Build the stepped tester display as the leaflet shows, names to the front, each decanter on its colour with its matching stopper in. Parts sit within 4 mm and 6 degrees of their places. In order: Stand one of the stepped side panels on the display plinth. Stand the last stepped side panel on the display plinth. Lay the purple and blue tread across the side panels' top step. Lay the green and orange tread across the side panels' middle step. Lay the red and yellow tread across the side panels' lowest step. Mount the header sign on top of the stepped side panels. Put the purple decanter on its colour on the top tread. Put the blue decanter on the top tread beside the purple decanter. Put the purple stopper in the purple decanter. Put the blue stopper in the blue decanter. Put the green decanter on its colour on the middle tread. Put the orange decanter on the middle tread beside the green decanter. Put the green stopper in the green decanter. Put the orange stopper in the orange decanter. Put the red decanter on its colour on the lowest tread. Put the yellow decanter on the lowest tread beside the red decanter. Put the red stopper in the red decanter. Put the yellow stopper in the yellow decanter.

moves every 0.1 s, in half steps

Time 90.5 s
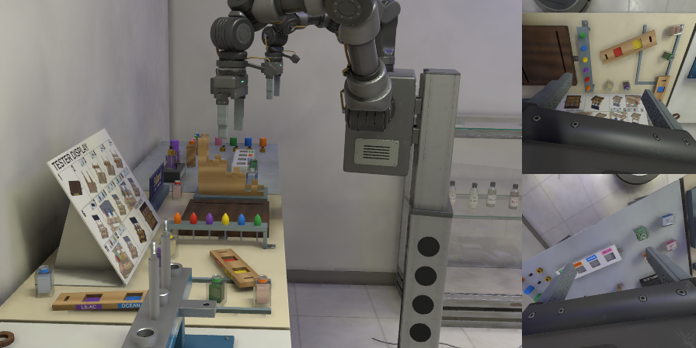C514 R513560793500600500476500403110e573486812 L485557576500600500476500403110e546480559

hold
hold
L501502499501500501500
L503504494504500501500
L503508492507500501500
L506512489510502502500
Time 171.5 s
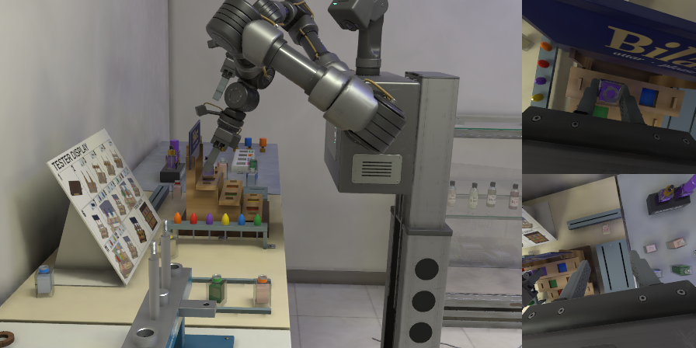C514 R467552705458591500501500600062e527486757 L466593636458591501501500600032e486498585

L501508501
L500510500
L500510500
L501510499
L501510499
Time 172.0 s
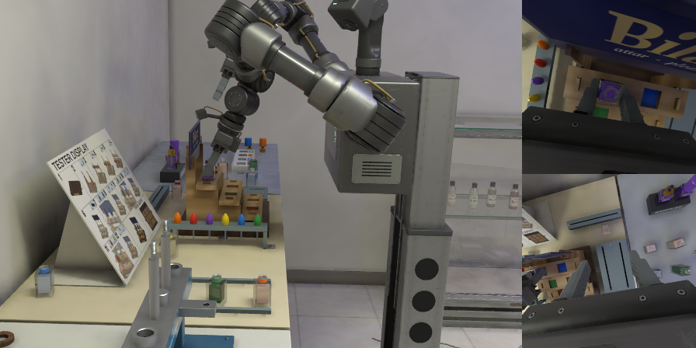C514 R467552705458591500501500600062e527486757 L466596636457591501502500600032e485500586

hold
L500504500
hold
hold
L500500500500500500516
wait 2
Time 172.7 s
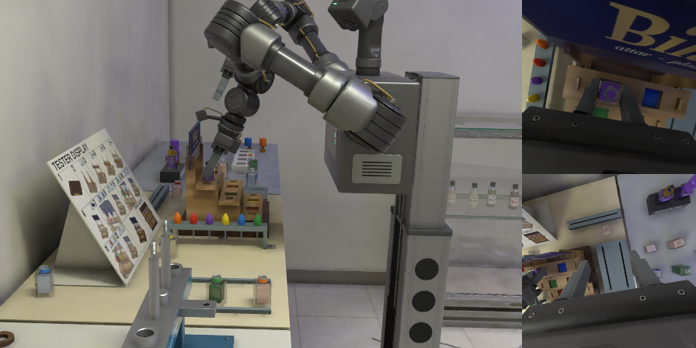C514 R467552705458591500501500600062e527486757 L466596636458591501501500600040e485500586

hold
L501496499
L500474497
L500446497
L499412496501502501500
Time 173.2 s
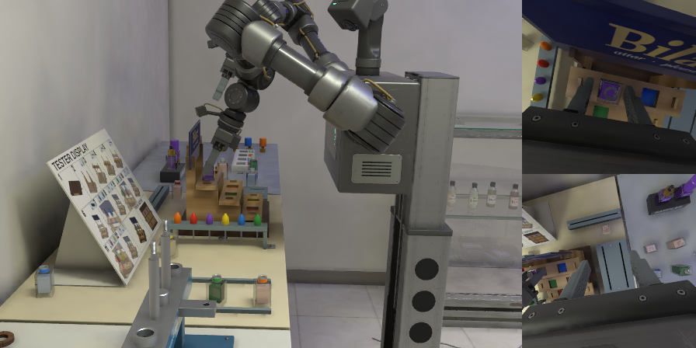C514 R467552705458591500501500600062e527486757 L466592636458591501501500600048e486497585

L497388491500506503500e544428457
L496384482503510506500
L496400470503516509500
L492434452506522511500
L487464432506524511500
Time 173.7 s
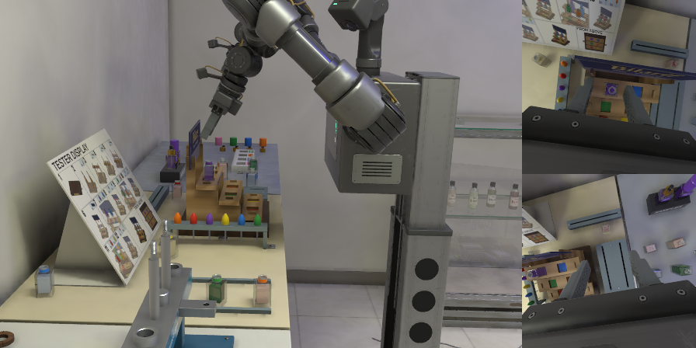C514 R467552705458591500501500600062e527486757 L465567631453588508512498599048e495483569

L484486404504522507500
L484492381503518506500e513514350
L485496367500514503500e525524345
L487500364499510501500e533532348
L487502364497508500500e540542352
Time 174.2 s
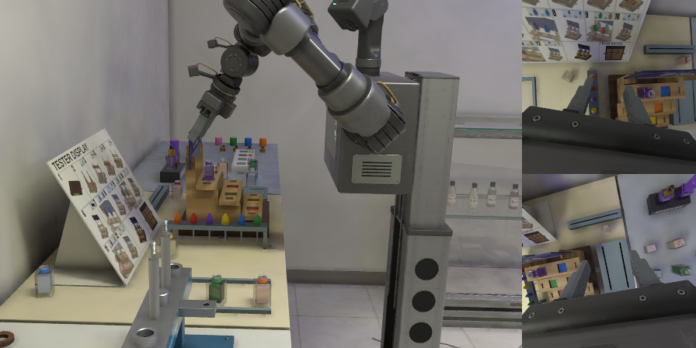C514 R467552705458591500501500600062e527486757 L461565602451585516527497596048e499488533

L486502365496506499500e548548361
R500500500 L485502364496504499500e558554368
L487502364496504499500e567558379
L489498363496506499500e572560388
L489498366496508499500e575560402
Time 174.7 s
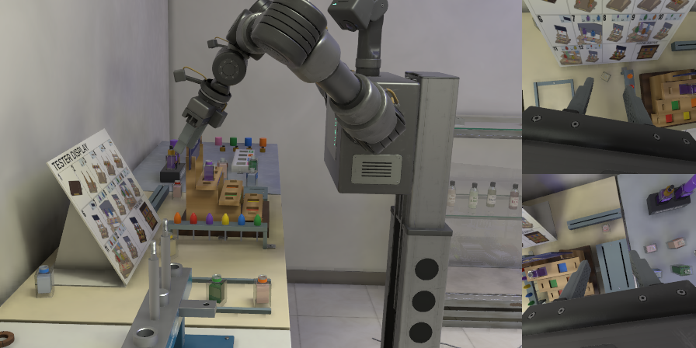C514 R467552705458591500501500600062e527486757 L458566569452586517532499595048e514501501

L487496364497510497500
L490494364497510500500
L493488364497514500500e579552437
L496484367499518501500e577540450
L499476378500522503500
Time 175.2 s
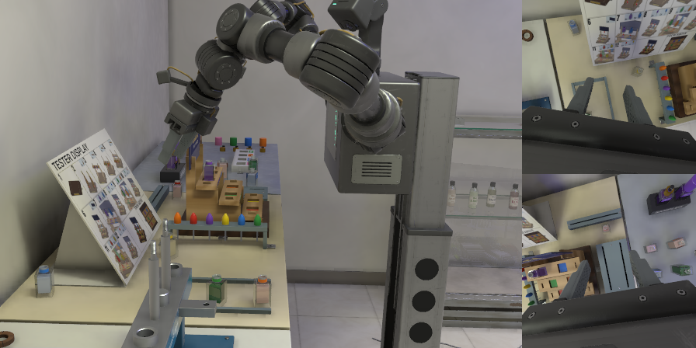C514 R467552705458591500501500600062e527486757 L456564535455587521542500591048e533515483

L501472393501524504500
L501480418503522503500
L499488445501516501500
L499496473
hold
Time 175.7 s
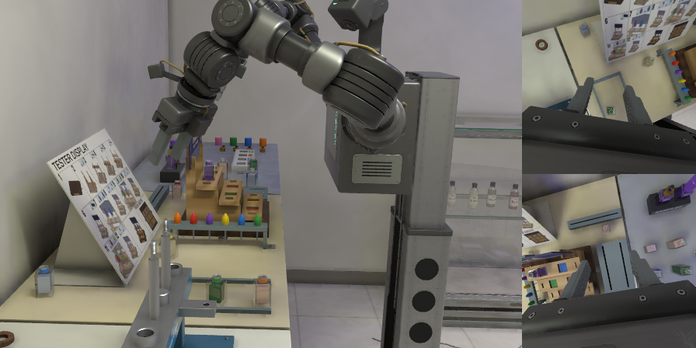C514 R467552704458591501501500600062e527486757 L456560517457585529555499583048e540521479

hold
L501500501499500501500
hold
L500500500
B500500498
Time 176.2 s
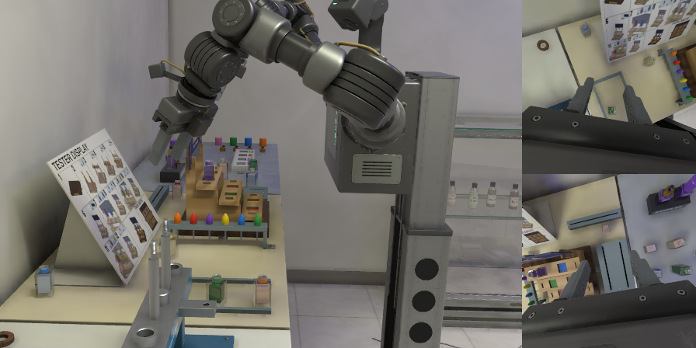C514 R467552705458591501501500600062e527486757 L456560517457585529555500583048e541522479

B500500494
B500500487
B500500480
B500500472
L500500503 B500500466
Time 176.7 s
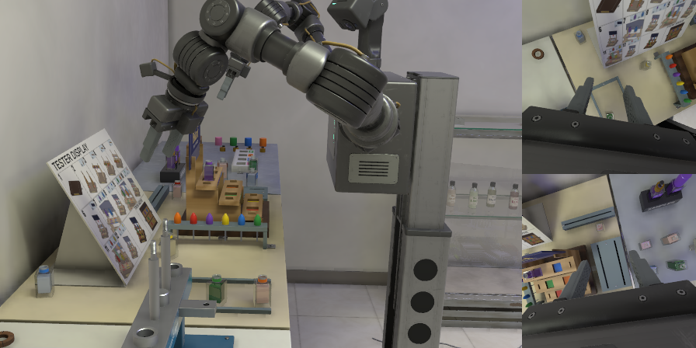C514 R471552711458591503506500600062e533486760 L450560524458585531560500580048e532521481

R503500503 B500500459
B500500454
L499500501 B500500447
B500500442
B500500437
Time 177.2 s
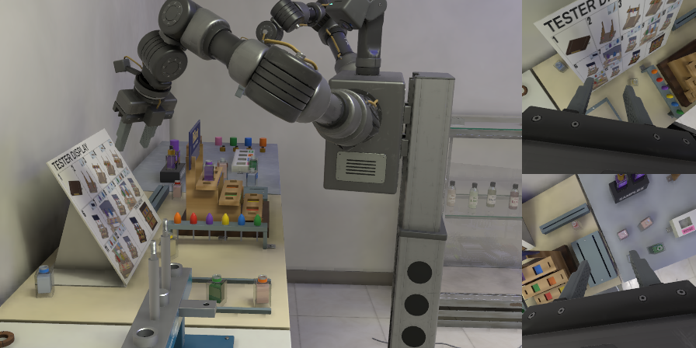C514 R487552729460591510523500597062e557486767 L433560548464585538573500568048e507521492

R500500503 L500498503 B500500432
B500500428
B500500423
B500500420
B500500418
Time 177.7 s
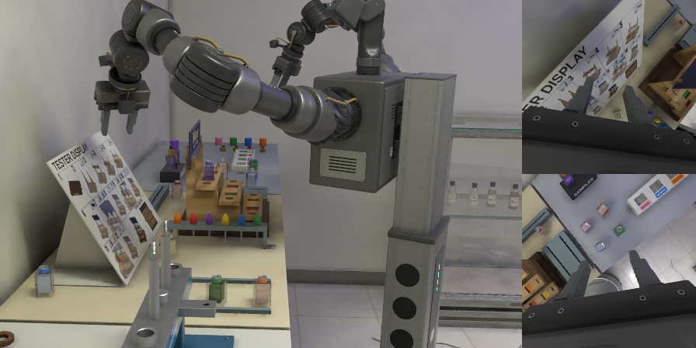C514 R516552751464591520548500588062e594486769 L416560591476585546588500547048e472521517

L500500500500502500500 B500500416
R501500499 L500500500 B500500413
B500500412
B500500411
B500500411
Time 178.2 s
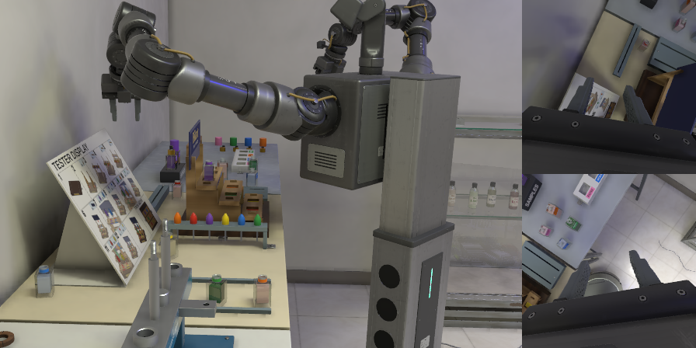C514 R556552765472591531573500568062e636486758 L412560644492586551599500516048e442521557

B500500412
B500500414
B500500415
B500500417
B500500421
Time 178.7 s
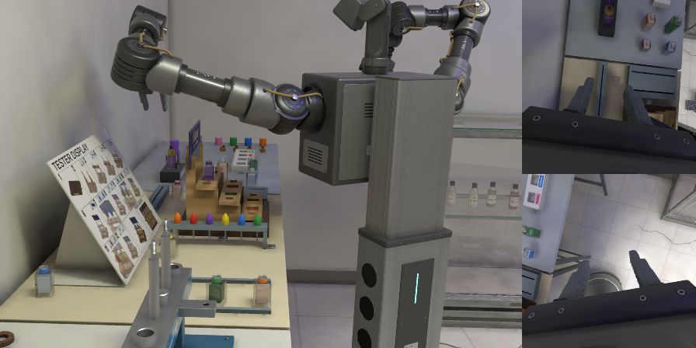C514 R599552767482591538590500543062e672486736 L424560696508586551599500485048e426521604

B500500423
B500500426
B500500431
B500500437
B500500443
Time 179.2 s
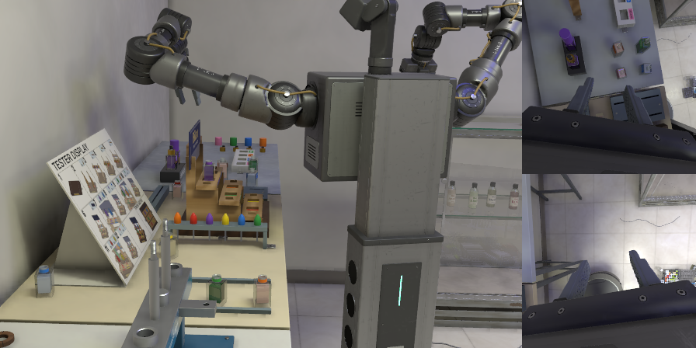C514 R633552758493591541598500518062e696486709 L447560735521586547592500460048e424521645

L497500497 B500500447
B500500454
R497500500 B500500459
L499500499500498500500 B500500466
L499500499 B500500472
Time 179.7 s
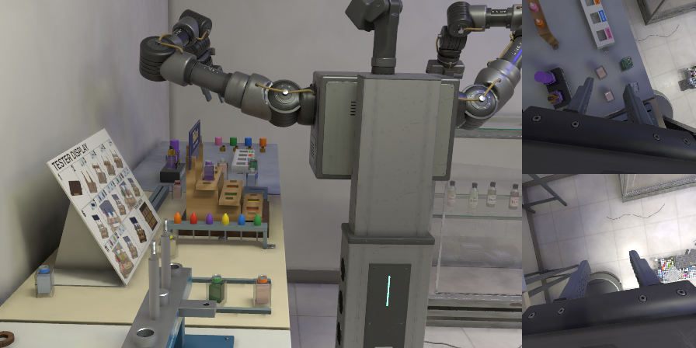C514 R653552748500591542600500501062e707486690 L465560755528586544584500446048e429521670

B500500479
B500500486
R499498501 L497500497
B497500502
L499500499 B491500513
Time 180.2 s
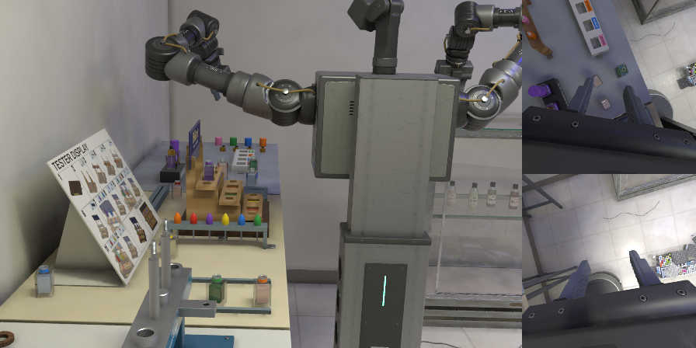C514 R658552745501591542600500497062e709486684 L470560760530586542582500443048e430521676

B482500525
R497498494 L499496493 B472499538
L496496490 B464498549
R496496493 L496496490 B457498558
B451497564
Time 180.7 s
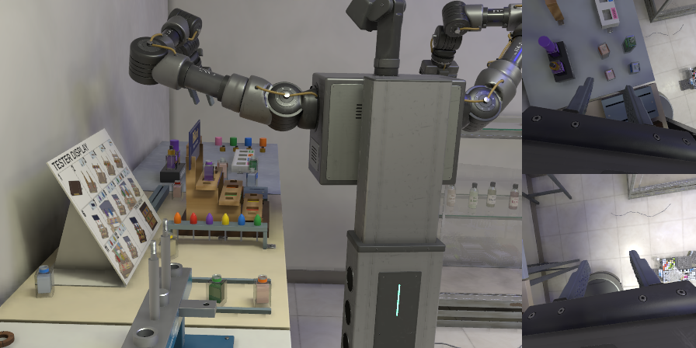C514 R641552739496591541599500511062e701486687 L453560727523586546589500455048e426522639

R500500500 L500500497 B445496572
B443496577
B441496577
R501500499501498501500 B439495580
L503498500 B439495582
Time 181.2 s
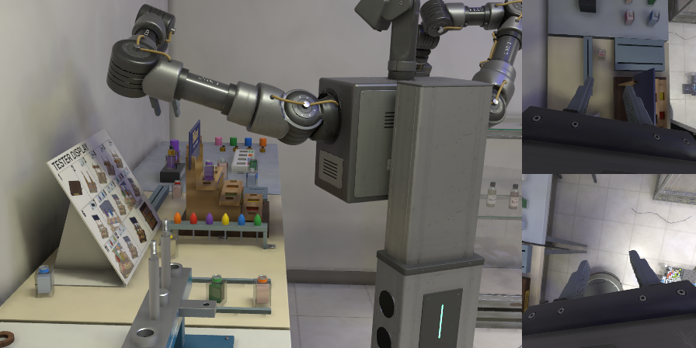C514 R612552722484591539592500539062e684486688 L435560658510586551598500481048e433522565

B441495578
B444496573
B448496567
B454497559
R501502507 L501500507 B460498552
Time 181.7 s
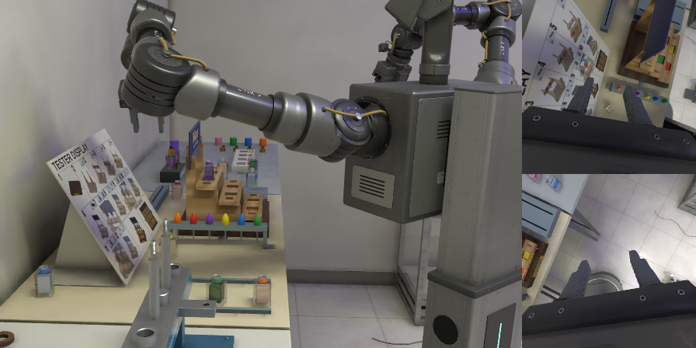C514 R590552698474591533579500562062e669486684 L436560590496585552600500508048e458522501

B469498541
R501502504500502500500 L500500506 B477499531
L499502507 B486499519
R500502506 L497502508
L498502510
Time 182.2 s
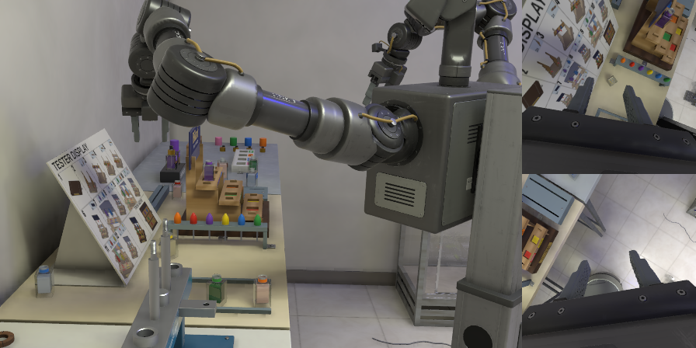C514 R585552687471590531573500568062e664486681 L442559566491585551599500517048e472522479

R500502506
hold
hold
R501498496
hold
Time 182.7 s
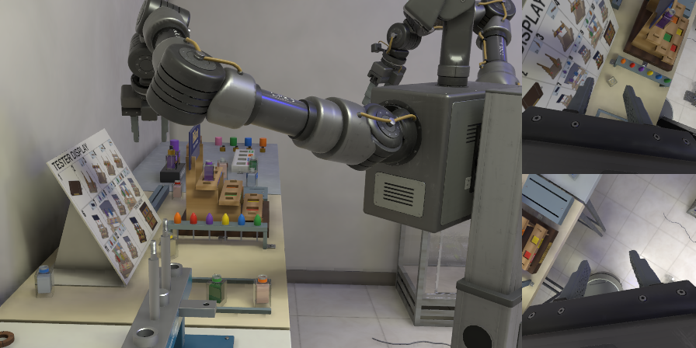C514 R585552688471591531573500569062e664486682 L441560566491585551598500517048e472521479

hold
hold
hold
hold
L490496487503500500500
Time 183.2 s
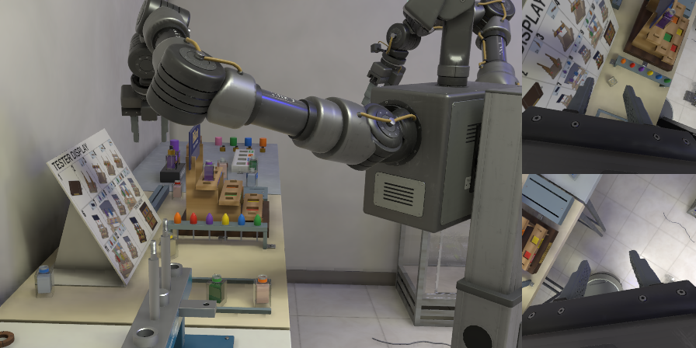C514 R584552688471591531573500569062e664486682 L441560566491586551598500517048e472522479

L478496474506500497500
L457508453511500494500
L440522433516500493500
L427536414520498492500
L425542406517498492500
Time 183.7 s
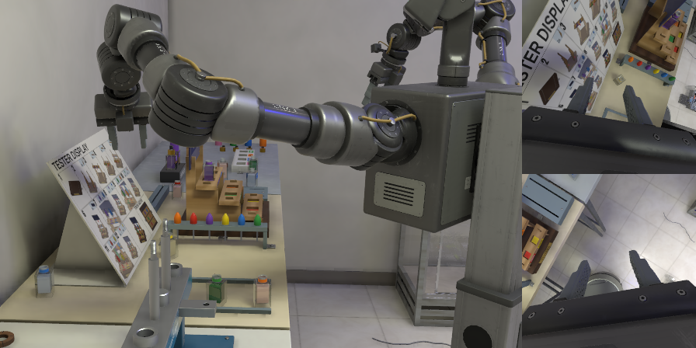C514 R584552688471591531573500569062e664486682 L430563554495580560598494517048e473531472

L430552403
L436558403501500496500
L439568406493498499500
L433572414487498504500e493482515
L419578437483498508500
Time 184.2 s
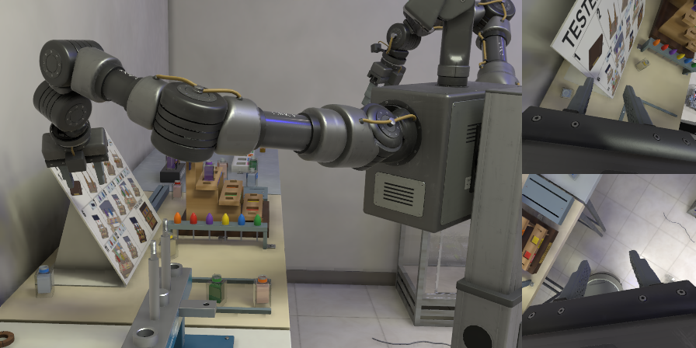C514 R585552688471591531573500569062e664486682 L414578530497579561598491518048e473534471

L406578464481500510500
L411592486484500510500
L426604499489500508500e461528569
L452614502493500507500e471558542
L472612502e481562524
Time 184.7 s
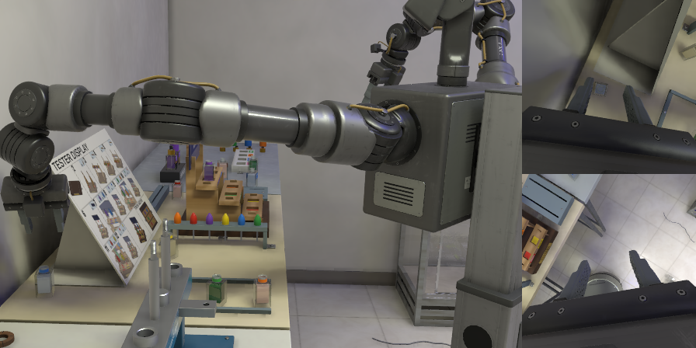C514 R584552689471591531573500569062e664486682 L395601526492585552598499518048e465536487

L487592501497498503500
L496564501
L500532506
hold
hold
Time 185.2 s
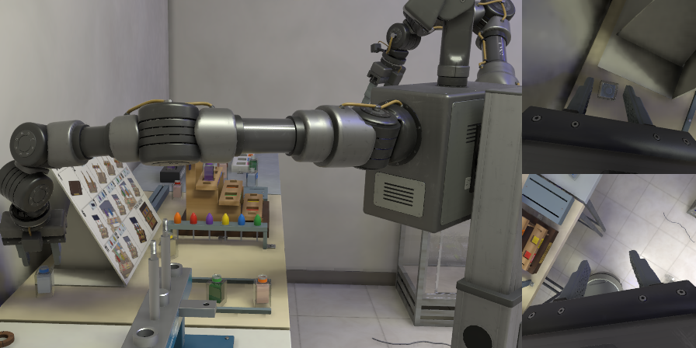C514 R584552688471591531573500569062e664486682 L393616526490586551598500519048e464543487

hold
hold
L500514500
L501530501
L503544500
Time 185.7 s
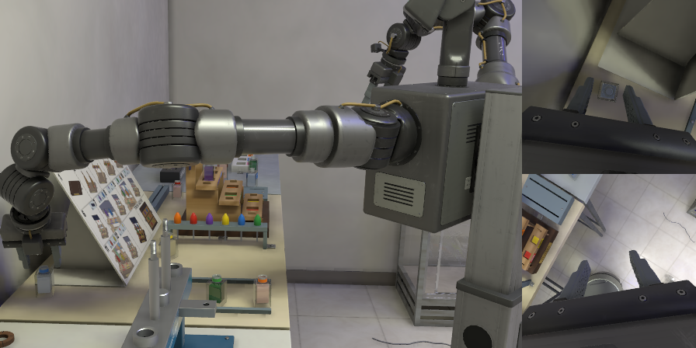C514 R584552688471591531573500569062e664486682 L393618526490586551598500519048e464544487

L503550500
L503544500
L501534501500500500460
L501518501500500500460
L501506501500500500460
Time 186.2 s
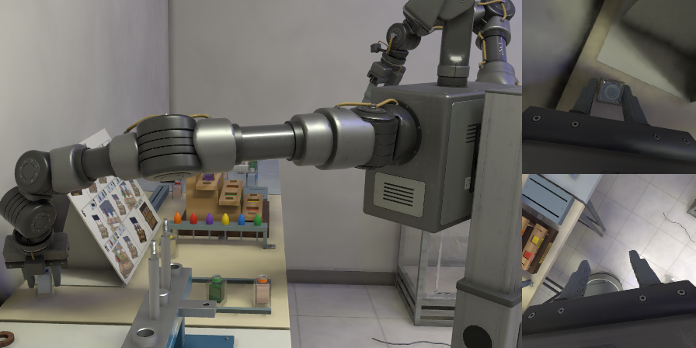C514 R584552688471591531573500569062e664486682 L394628526491586551598500519031e464549487

L501498501500500500468
L500494500
L500474500
L500448500
L503414500
